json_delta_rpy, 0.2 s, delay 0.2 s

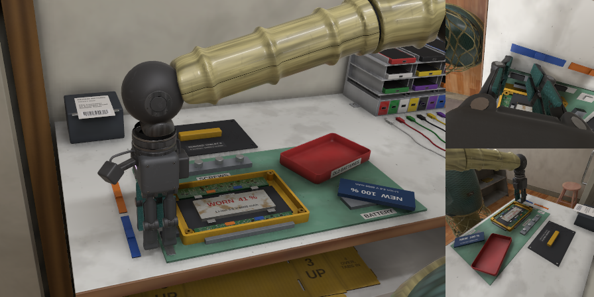R 583 160 31, 0 0 -100, 100 1 0, 39. Camera -31 285 513, 82 -31 -47, -33 -94 5

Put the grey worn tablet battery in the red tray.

{"arm": {"position": {"x": 13.0, "y": -38.0, "z": 10.3}, "grip": 0.66}}
